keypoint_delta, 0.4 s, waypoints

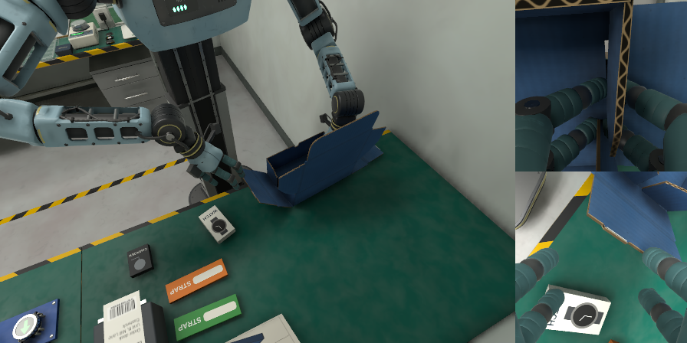R -107 533 389, 41 91 4, 83 -36 -43, 62, tips 19 -39 131, 19 39 131, -19 39 131, -19 -39 131. L 222 642 543, 1 100 -1, 90 0 44, 0, tips 18 13 130, 19 -1 128, -19 -7 130, -19 7 130. Base. Camera 659, -4 79 61, 100 5 0

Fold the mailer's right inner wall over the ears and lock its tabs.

R513544458494500498496492590t500500500i500500500m500500500r500500500 L500508500497500502497500503t500490496i500512494m500516492r500482491 B500500500
